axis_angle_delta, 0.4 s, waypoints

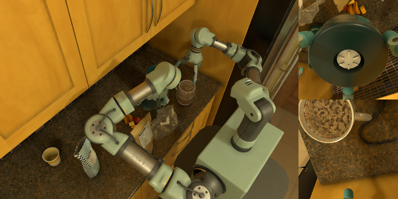R 478 -408 1098, 4 9 -99, 81 -58 -2, 142, tips 0 -82 146, 71 41 147, -71 41 146. L 429 -10 1279, 41 -11 -91, 21 98 -2, 97, tips 0 57 147, 48 -28 146, -49 -28 146. Base. Camera -8 505 2105, 40 -47 -78, -75 -66 1

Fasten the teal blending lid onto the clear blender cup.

right position: 3.7 5.1 0.0; rotation: -0.02 -0.06 1.00 5.7; thumb: 0.0 0.0 0.0; index: 0.0 0.0 0.0; middle: -0.1 0.0 0.0
left position: 0.0 -0.1 0.0; gripper: 8.3; thumb: -0.1 -3.0 -0.3; index: -3.7 1.9 -1.0; middle: 4.0 2.2 -1.1
base: 0.0 -0.2 -4.2
